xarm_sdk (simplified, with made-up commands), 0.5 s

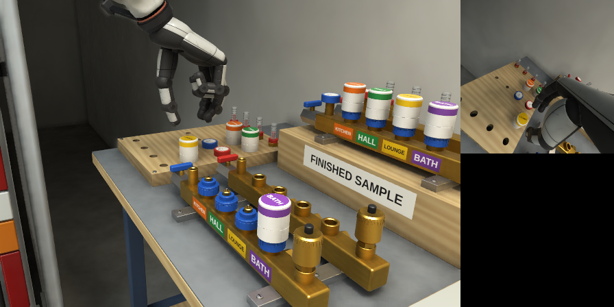R 621 -20 995, -1 -1 -100, 100 -7 -1, 50, tips 21 31 176, 33 102 178, 9 102 178, -14 57 94, -30 56 84. Base. Camera 153 -672 1202, 62 70 -34, 75 -66 2
arm.set_servo_cartesian([621.2, -19.6, 995.2, -179.7, 0.6, 86.1])
arm.set_gripper_position(311)
arm.move_thumb(21.0, 30.8, 176.3)
arm.move_index(33.4, 102.1, 178.2)
arm.move_middle(9.3, 101.8, 177.6)
arm.move_ring(-14.4, 56.8, 93.7)
arm.move_little(-30.2, 55.6, 84.5)
base.move(0.0, 0.0, 0.0)

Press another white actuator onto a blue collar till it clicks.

arm.set_servo_cartesian([627.1, -3.3, 964.0, -179.8, 0.3, 83.8])
arm.set_gripper_position(309)
arm.move_thumb(21.0, 30.6, 176.3)
arm.move_index(33.3, 101.3, 178.2)
arm.move_middle(9.3, 101.7, 177.5)
arm.move_ring(-13.7, 56.3, 93.5)
arm.move_little(-29.7, 55.6, 84.7)
base.move(0.1, 0.0, 0.0)
